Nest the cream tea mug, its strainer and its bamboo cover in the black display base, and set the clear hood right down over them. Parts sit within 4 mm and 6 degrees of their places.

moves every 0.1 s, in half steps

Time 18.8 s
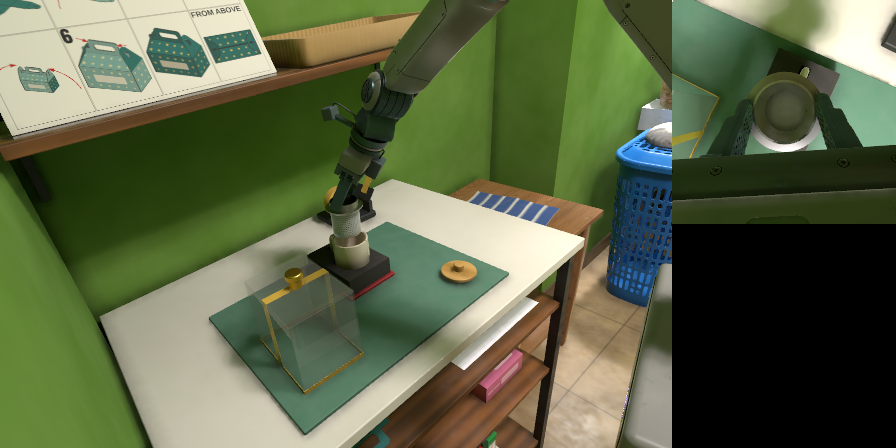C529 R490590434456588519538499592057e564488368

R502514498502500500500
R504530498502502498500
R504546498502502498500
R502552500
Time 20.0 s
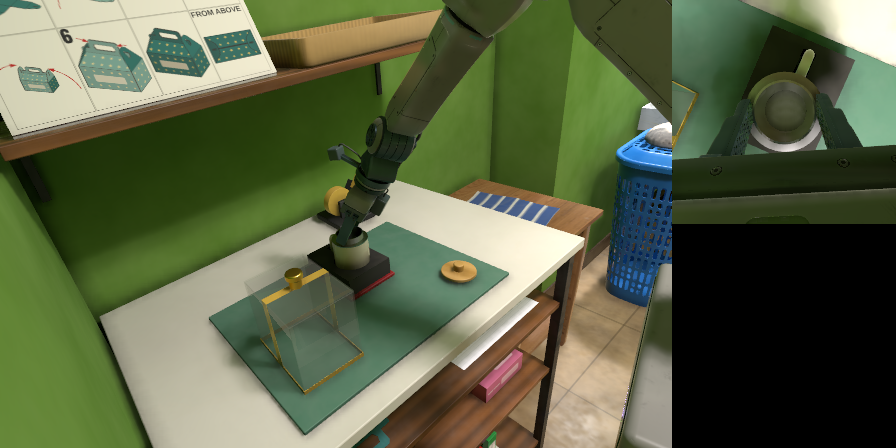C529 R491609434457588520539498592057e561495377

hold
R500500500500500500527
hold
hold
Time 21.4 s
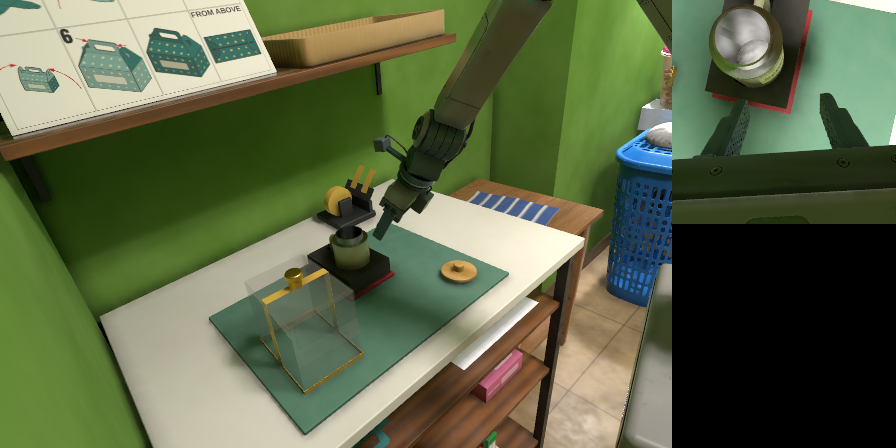C529 R511606430460587529556498583064e577485377

R590522490502540504500
R590526492502538504500
R588526491502538504500
R584526491504536504500
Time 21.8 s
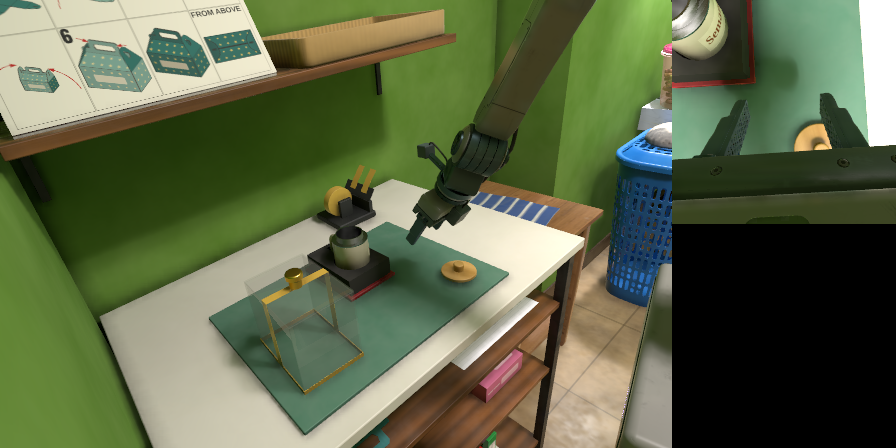C529 R532611428468585542578499562064e590485384

R580524491504534504500
R566522493502524502500
R550516494500514500500
R526510495
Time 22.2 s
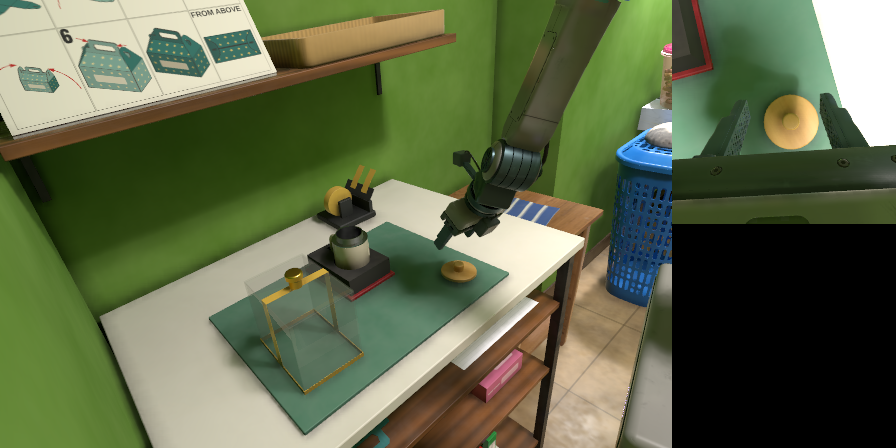C529 R545615426474583549588499548064e595486388

hold
hold
R500500500
hold
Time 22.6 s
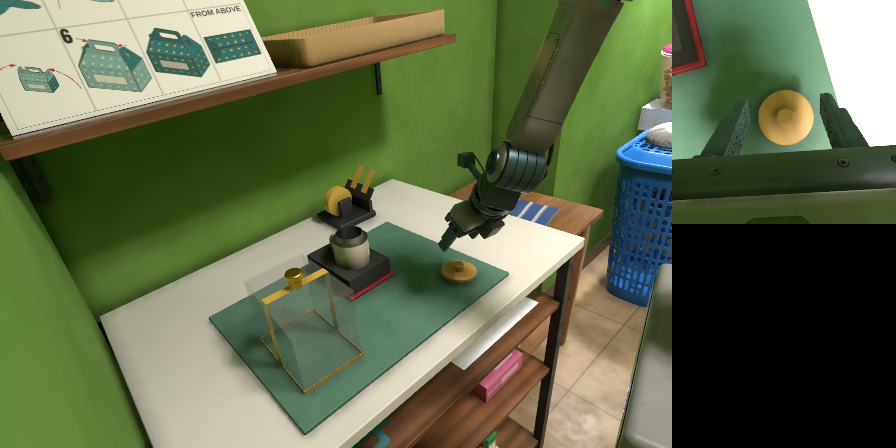C529 R546616426475583549588499547064e595486388

R502514500
R500538498500502500500
R500558496
R500558498
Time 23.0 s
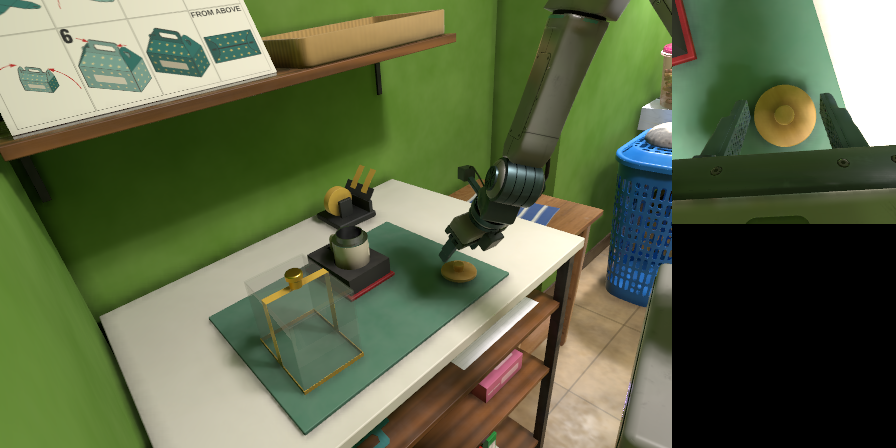C529 R546623425475584549589499546064e594491395

R500548498
R500534500
R500522500
R500510500
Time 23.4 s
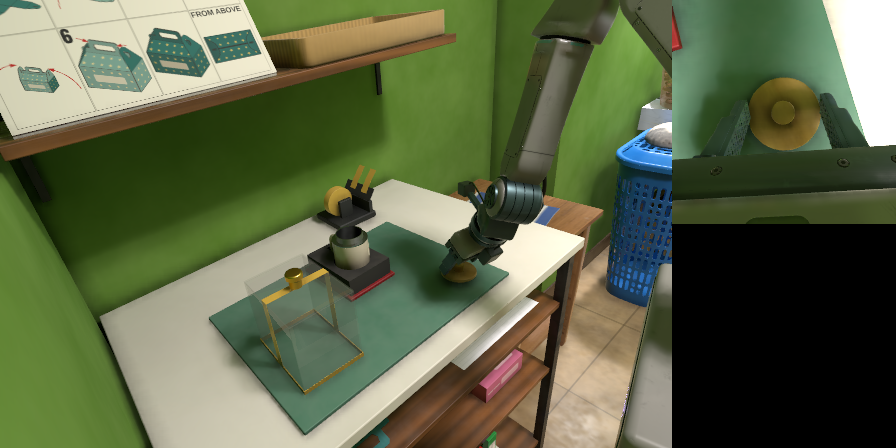C529 R546630425475584549588499547064e592498403

hold
hold
R500498500500500500460
R500500500500500500460
R500500500500500500460
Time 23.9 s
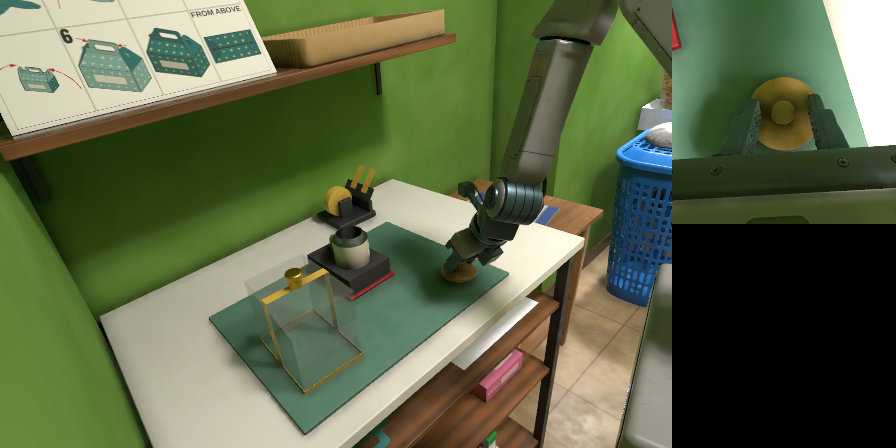C529 R546630425475583549589499547043e592499403

R500500500500500500481
hold
hold
R500494500
R492468500500498500500
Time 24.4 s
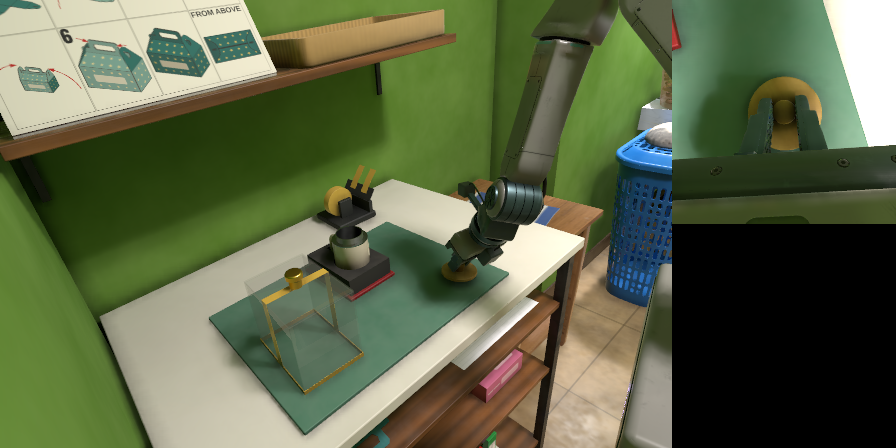C529 R546630425475583549589499547020e592498403

R480440503500492500500
R454418504500480500500
R430412507500468500500
R410420510500460500500
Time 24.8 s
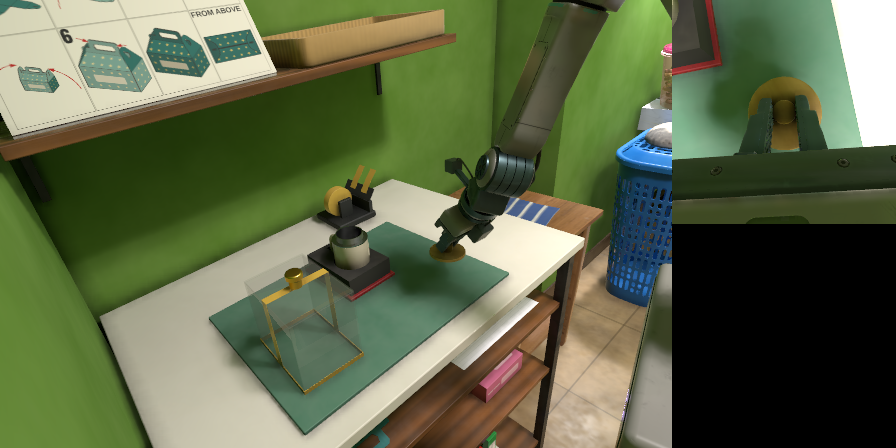C529 R538616426470584546582499557020e593487390

R398432512500458500500
R390444512498458500500
R384450513498458500500
R382454513500458502500
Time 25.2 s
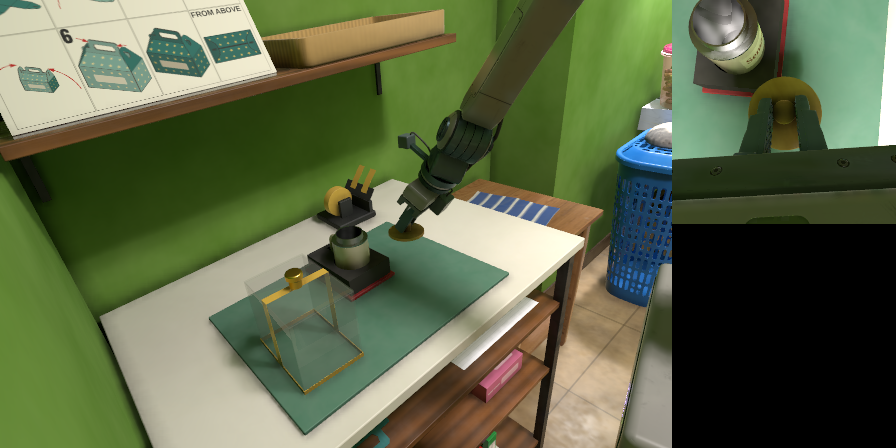C529 R517604429458584534563499578020e585483380

R384460513500460502500
R394472512500466500500e440522490
R406484512500472500500e448526504
R434502509500484500500e463526513
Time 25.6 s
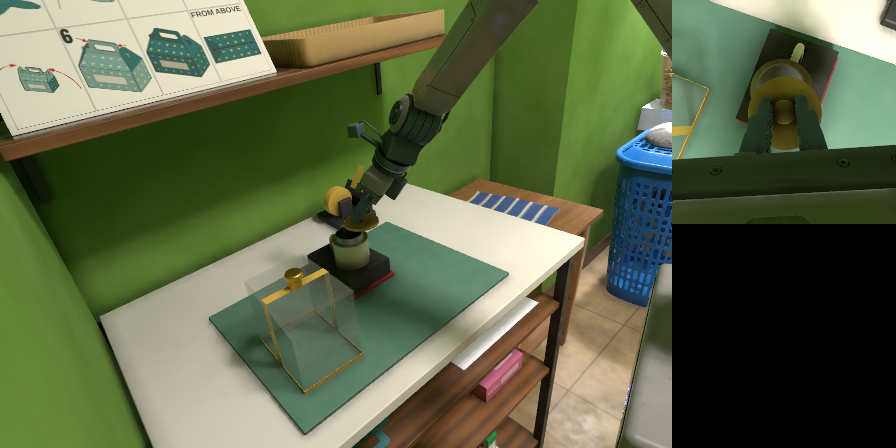C529 R496598431451584523542499591020e573487377

R460512508
R482512503500498502500
hold
R500500500
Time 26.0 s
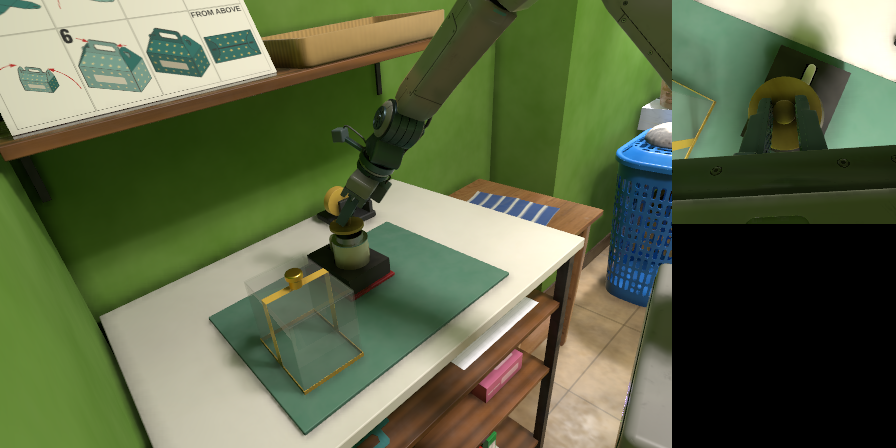C529 R490600433450584521539500592020e570490379

R500500498
hold
hold
R502504504
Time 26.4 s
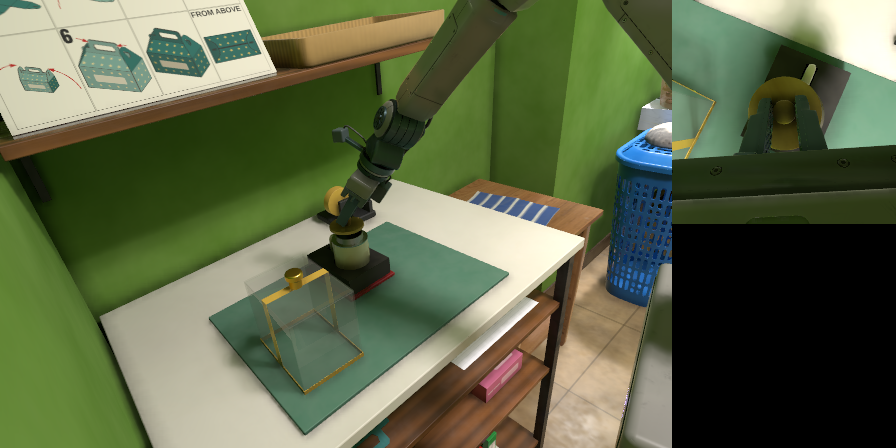C529 R490600432450584521539500592020e570490379

R502510506502500498500
R502514506
R502516504
R502514504
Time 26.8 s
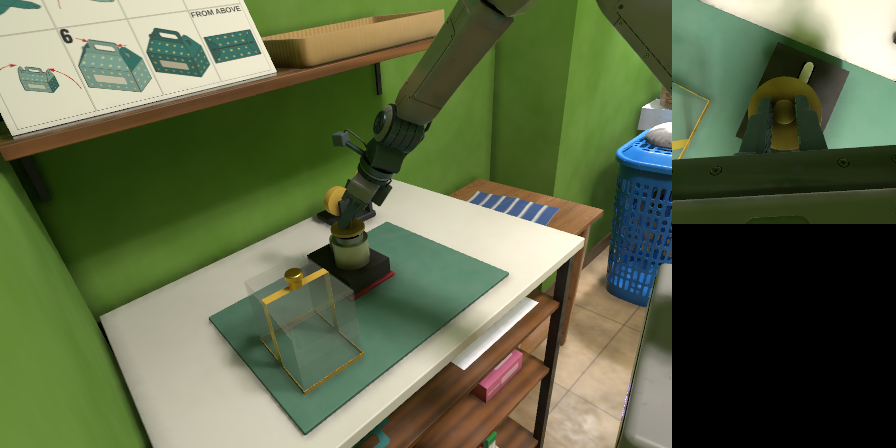C529 R491602433450584522539499592020e569491380

R502512502
R500508500
R500506498
R500504500
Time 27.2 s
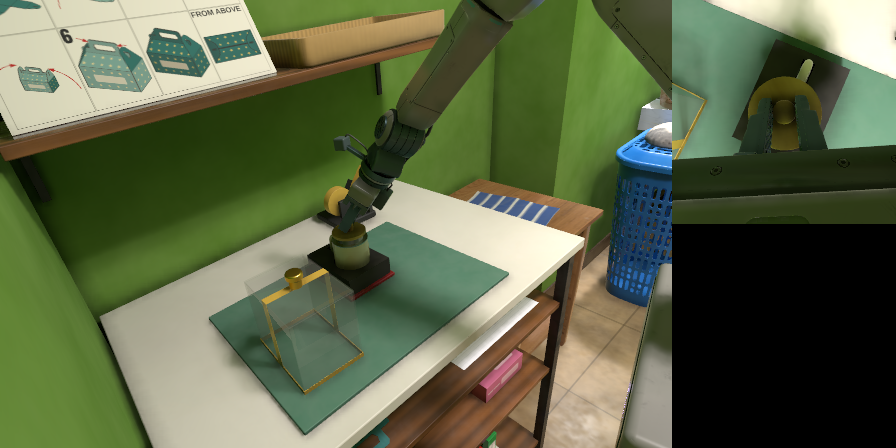C529 R491604433450584522539499592020e569492382

hold
hold
R500502500500500500526
hold
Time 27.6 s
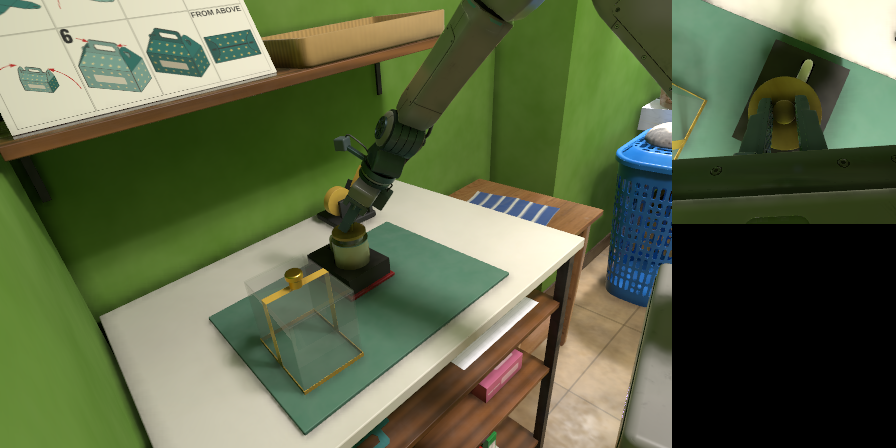C529 R491604433450584522539498592025e569492382

hold
hold
hold
hold
R501474478
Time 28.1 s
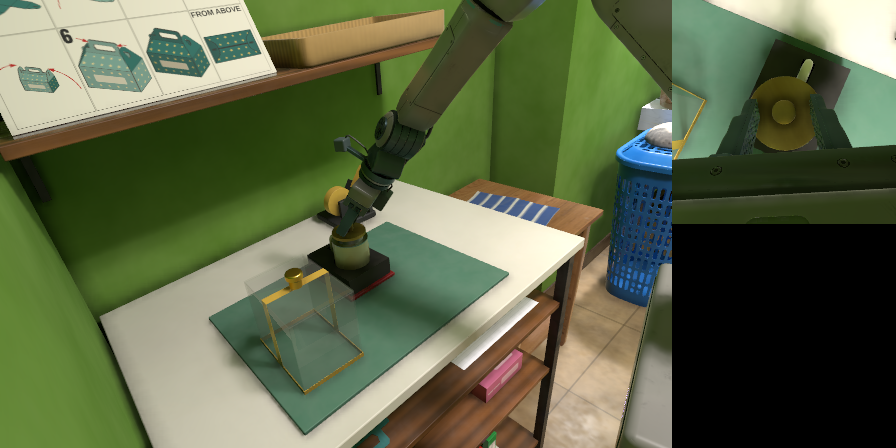C529 R491604433450584522539499592046e569492382

R500448452
R493436418500494500500
R486446400500490500524
R478456393500488502500
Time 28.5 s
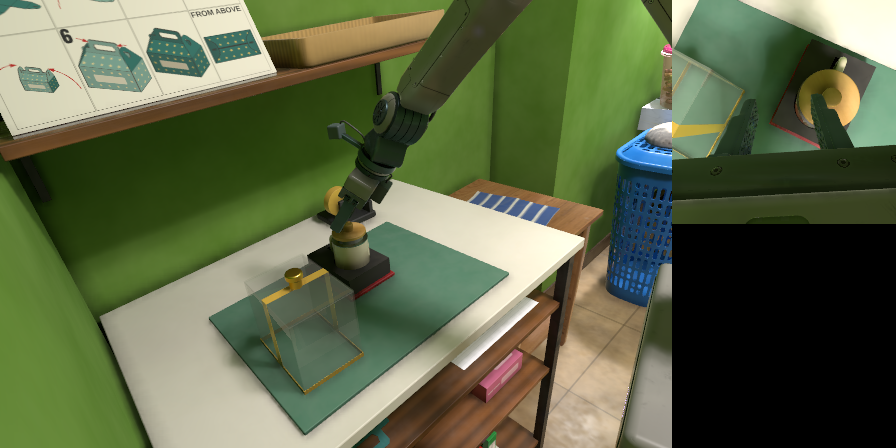C529 R489593417449584520535499594063e571485369

R476462389500486502500
R474466387500486502500
R474470387500486502500
R472472389500488502500
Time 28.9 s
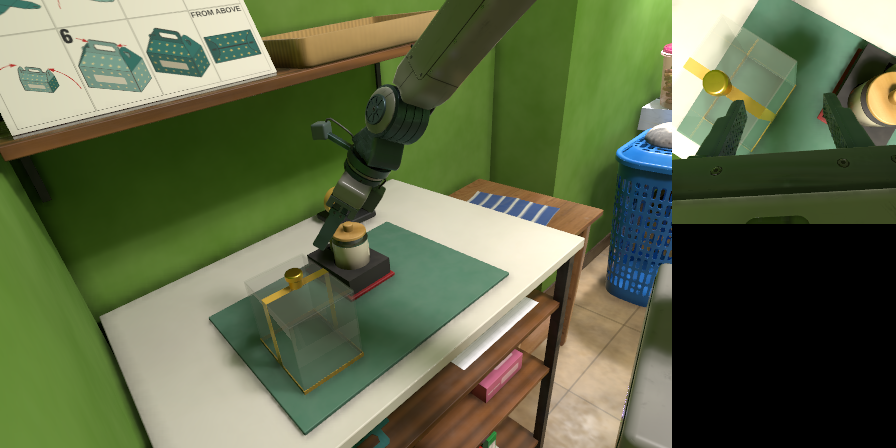C529 R483586395446583516526499597070e573480357

R474478397498488502500
R479482419
R486488445500496500500
R493494470500498500500
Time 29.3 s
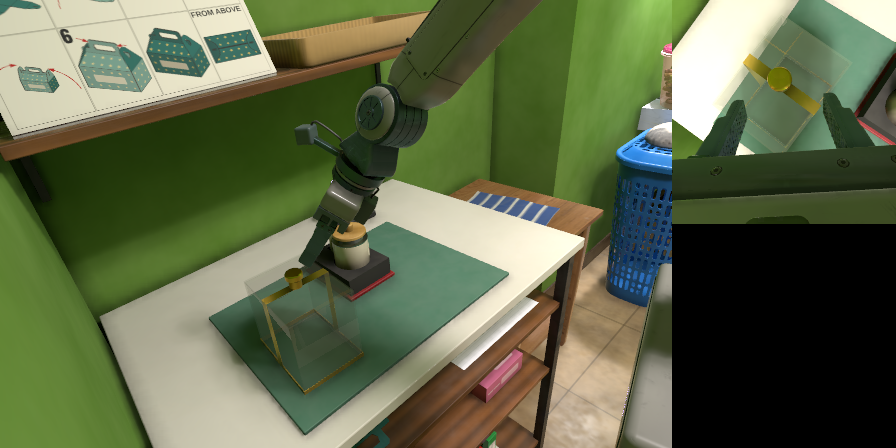C529 R479583380445582513521499598070e574478347

hold
hold
hold
hold
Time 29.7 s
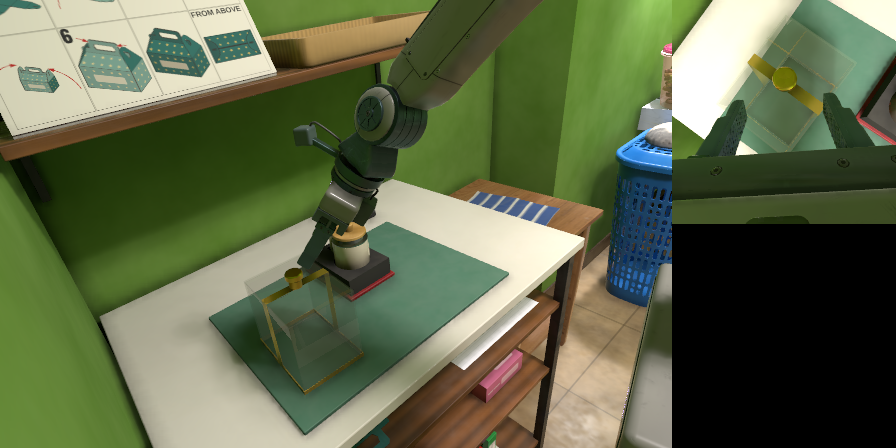C529 R479583380444582512521500598070e574478347

R486518505
R470538509
R460552510
R462550509502498502500
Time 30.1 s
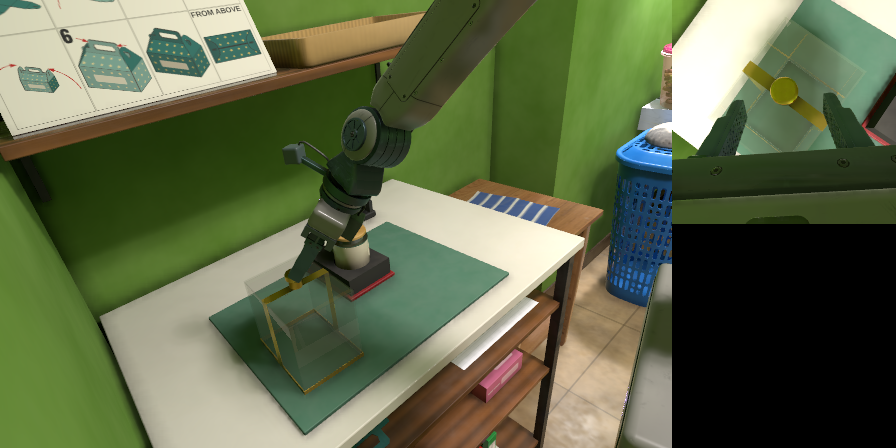C529 R474590381445582512521499598070e568481350

R470542507
R476534507
R482526503
R488518502
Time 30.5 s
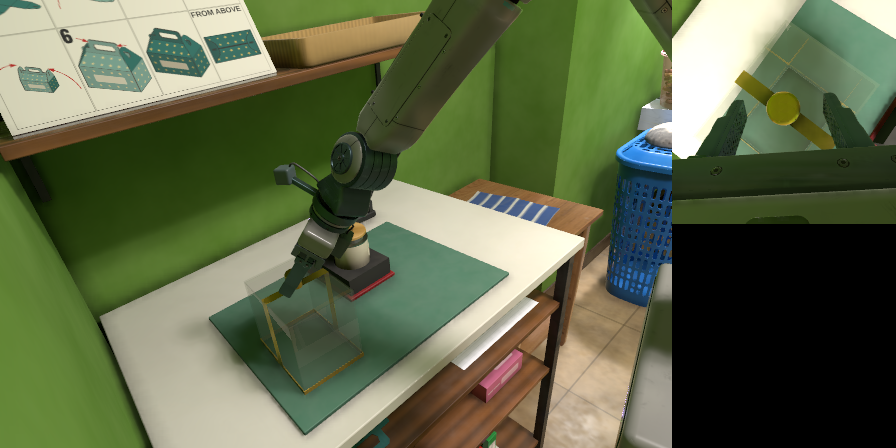C529 R469597382444582513520499598070e561486355

R494510502
hold
hold
R500498500
hold
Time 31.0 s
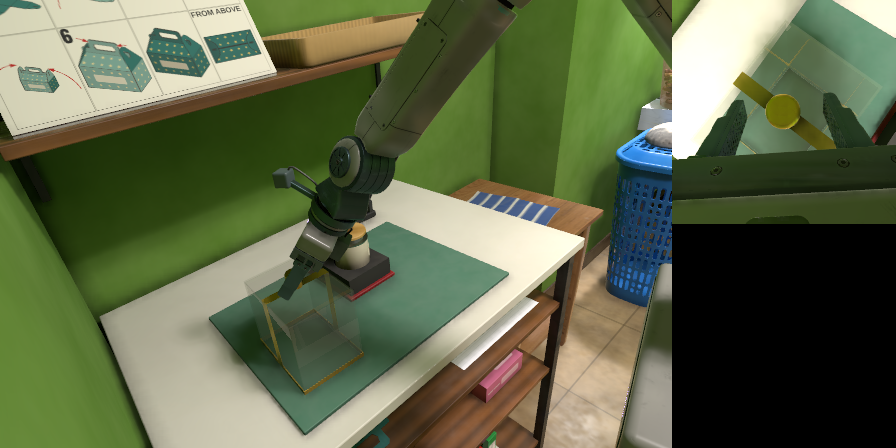C529 R469598382444582513520499598070e560487356

R500500500500500500460
R500500500500500500460
R500500500500500500460
R500500500500500500479
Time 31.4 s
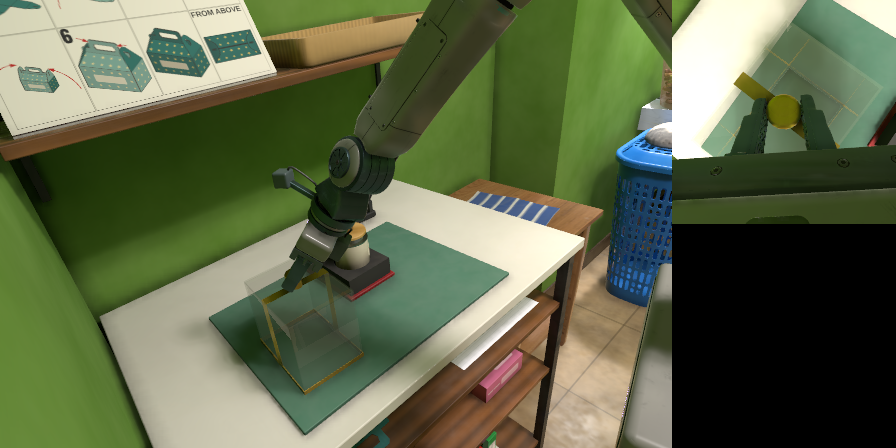C529 R468598382444582513520499598029e560487356

hold
hold
R500482502
R500452502
R502416508
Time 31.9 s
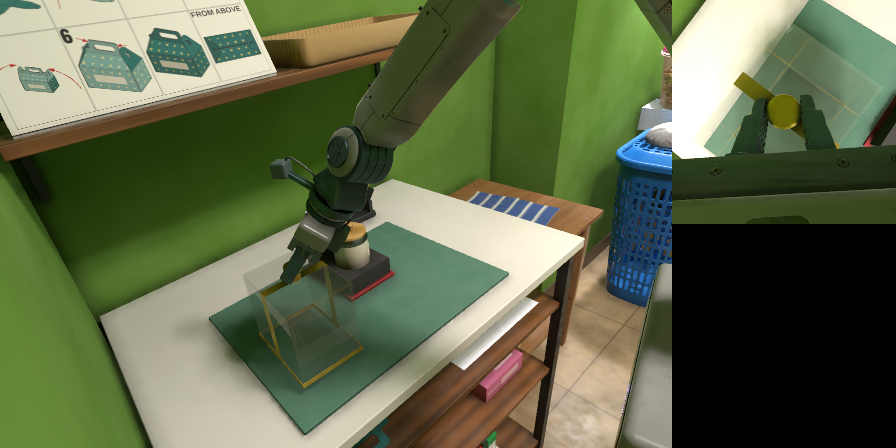C529 R468592383444582512520499598029e562485353

R507394518500498500500e544466460
R513388535e551468480
R518392553
R523408571500498502500
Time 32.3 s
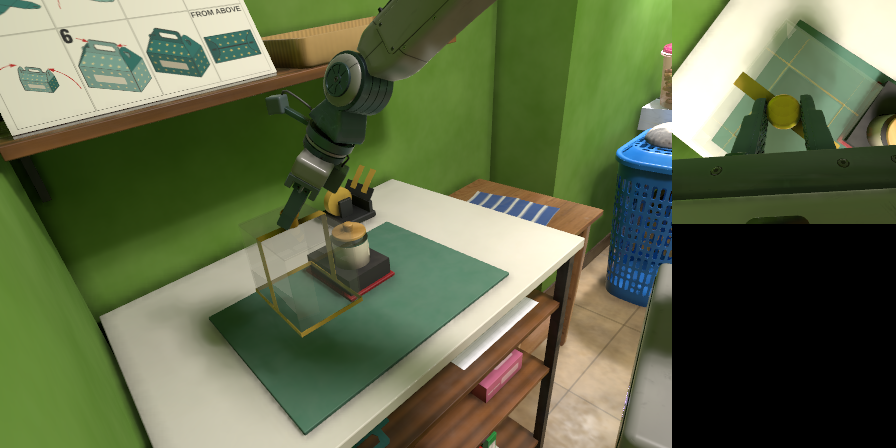C529 R471571390444582512519499598029e571479348

R527424587
R532442599500498500500
R534454605502498500500
R536466609
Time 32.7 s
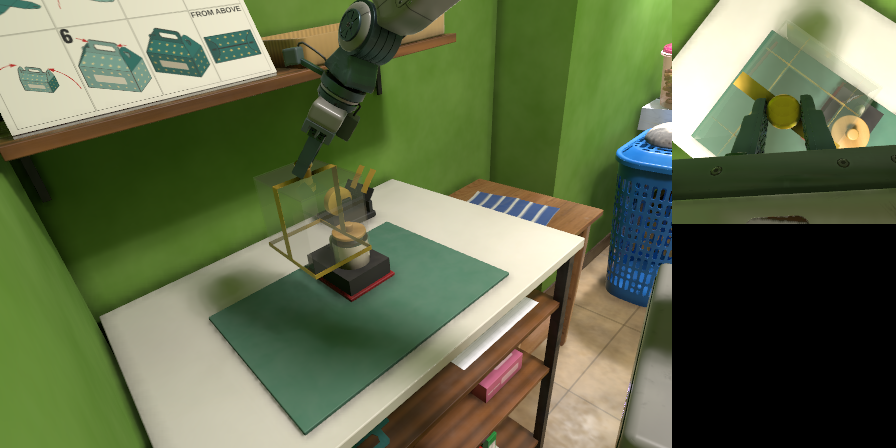C529 R478560410444582511518499598029e575478354

R536474613500498502500
R536480609500498502500
R532488599500498500500
R525496577
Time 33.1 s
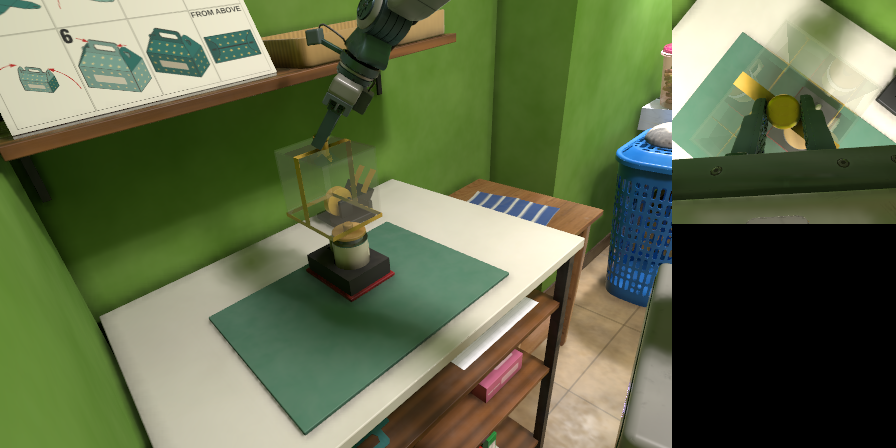C529 R485557431444582510516499599029e575480363

R518504555
R511506532
hold
R500500502
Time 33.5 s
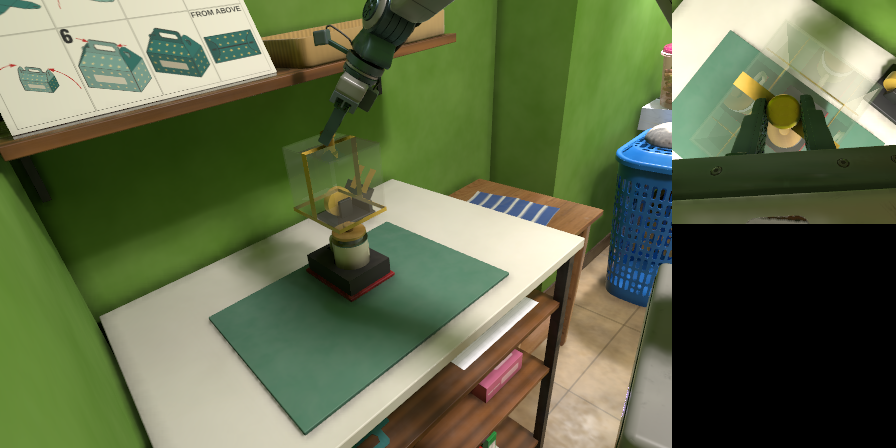C529 R487558436444582510516499599029e574482367

R500498498
hold
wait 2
R504520500
R506544502502498502500
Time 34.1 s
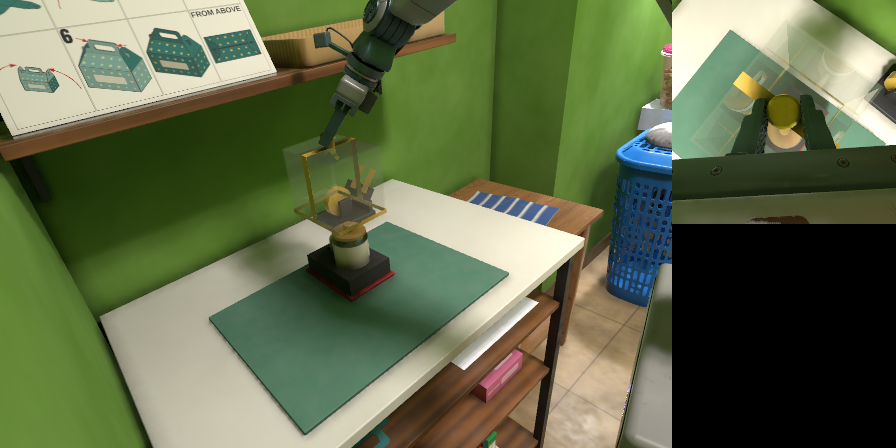C529 R487561436444582510516499599029e574482367

R506570504
R502580504
R502588500
R502586500
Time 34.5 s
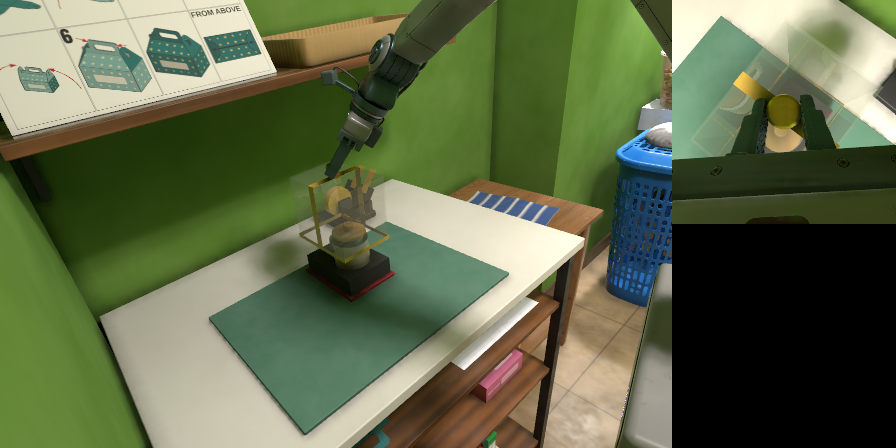C529 R487577437443582510515498599029e572485372

R502582500
R502576502
R502564500
R502552500
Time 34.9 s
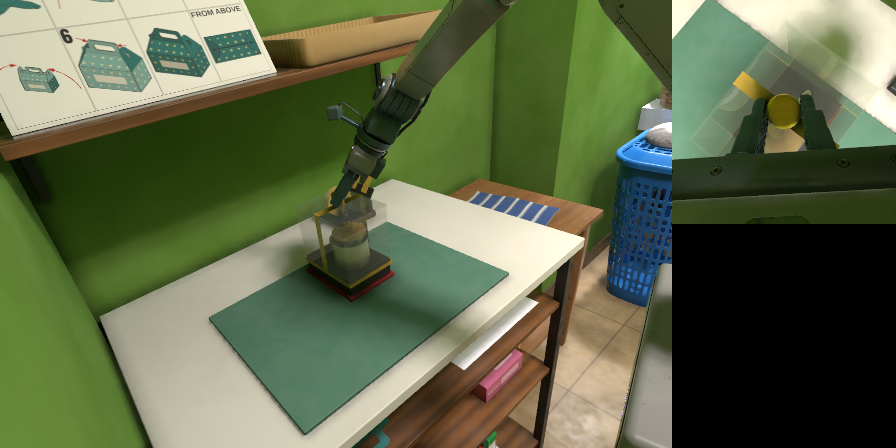C529 R487591437443582510515499599029e569490378

R500536500
R502526500
R502512500
hold
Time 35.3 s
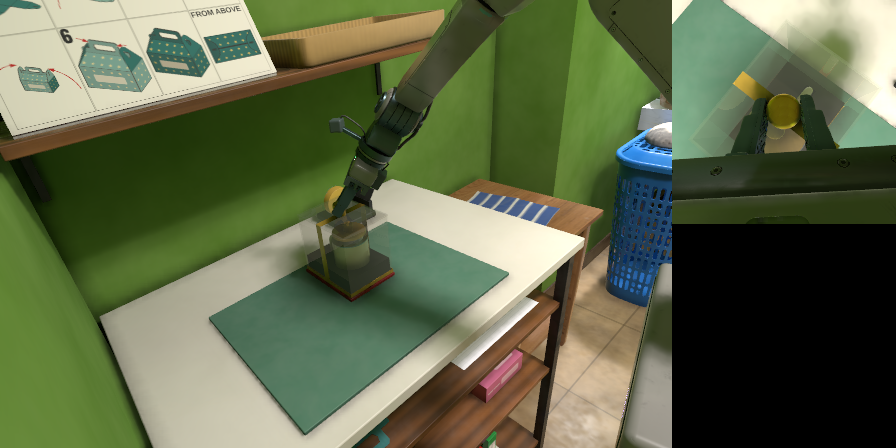C529 R488596437443582510515498599029e568492381

hold
R500502500500500500527
hold
hold
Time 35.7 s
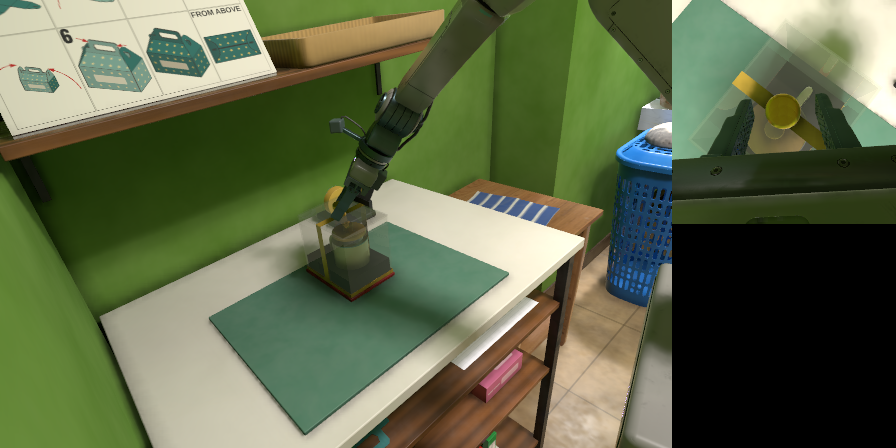C529 R488596437443582510515498599056e568492381

hold
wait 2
R514464497
R528426495
R542398492
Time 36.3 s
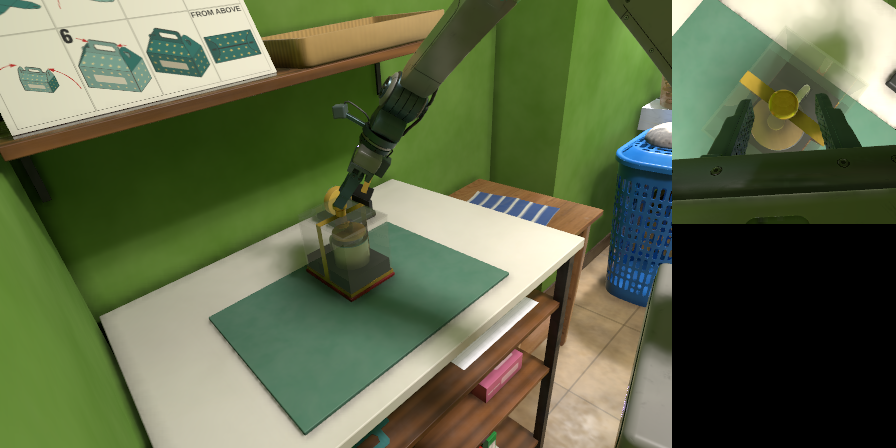C529 R491587436443581510515498599056e571489378

R546402490
R538422495
R528444495
R514472497
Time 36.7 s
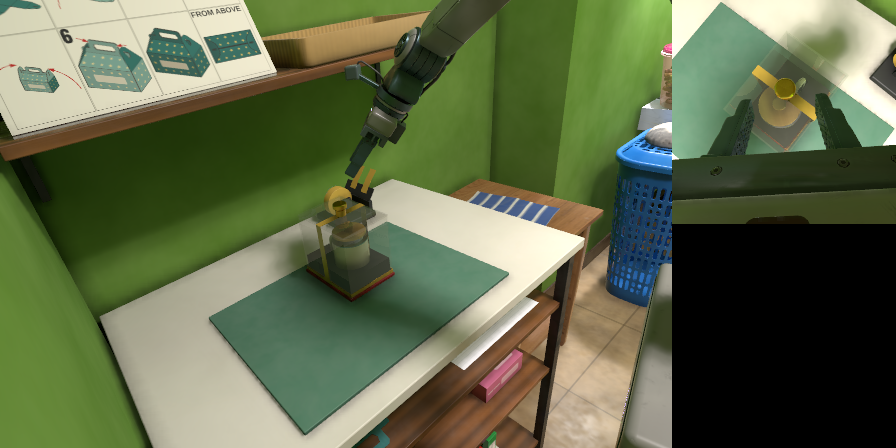C529 R498573435443581510515498599056e579481370

hold
hold
R500500500
hold
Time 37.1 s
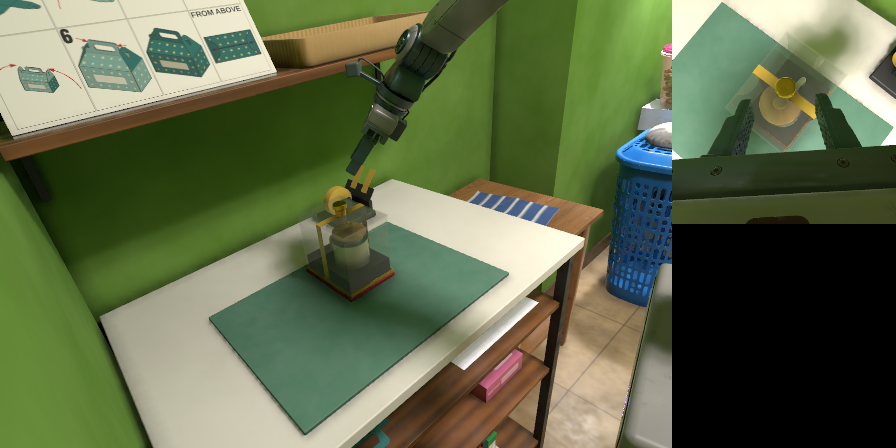C529 R498572435443582510515499599056e579481369

hold
hold
hold
hold
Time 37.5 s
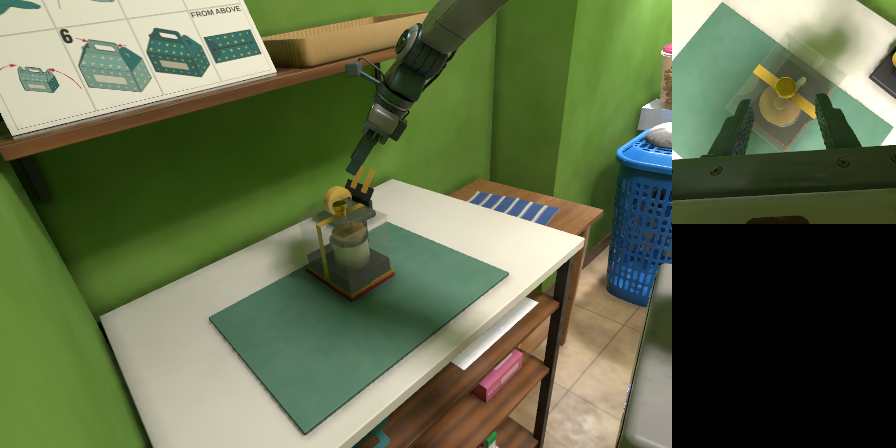C529 R498572435443582510515499599056e579481369

hold
hold
hold
hold
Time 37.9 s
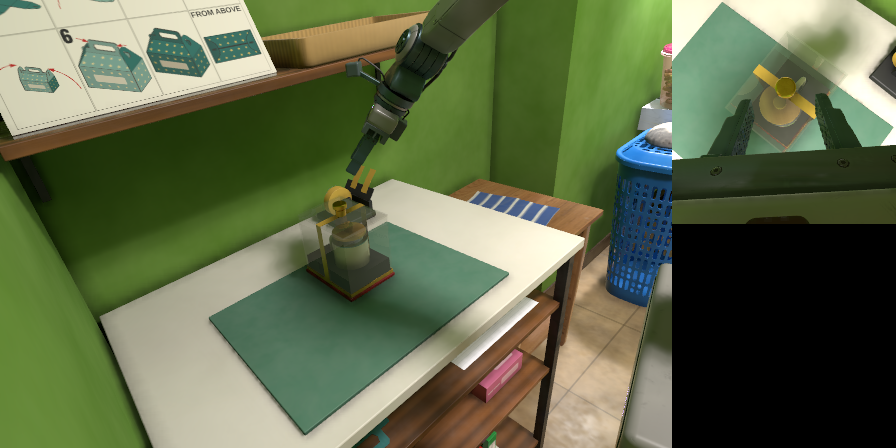C529 R498572435443582510515499599056e579481369

done
